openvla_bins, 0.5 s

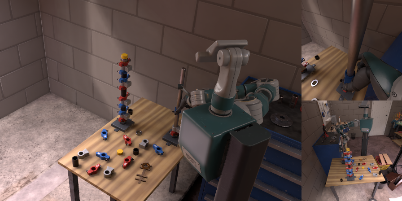R 151 40 1783, -53 59 62, 35 -51 78, 50, tips 14 2 125, 15 90 126, 6 45 63, -10 43 56, -22 42 51. Base. Camera 1248, 6 -82 -57

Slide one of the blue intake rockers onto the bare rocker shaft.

125 184 166 125 165 153 94 128 128 128 128 128 128 128 128 128 128 128 128 128 128 128 128 128 128
